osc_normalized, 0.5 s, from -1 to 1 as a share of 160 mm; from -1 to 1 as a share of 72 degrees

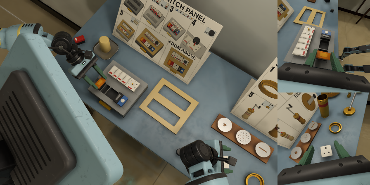R 505 -449 96, 39 -59 -71, -83 -55 0, 66. L 481 121 87, -3 -72 -69, -100 3 1, 44. Base. Camera 247 -248 1082, 27 20 -94, 58 -82 -1

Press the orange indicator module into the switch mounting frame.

[0.000, 0.000, 0.000, 0.000, 0.000, 0.000, -0.20, -0.001, -0.001, -0.074, 0.000, 0.000, 0.000, 0.38, 0.000, 0.000, 0.000]
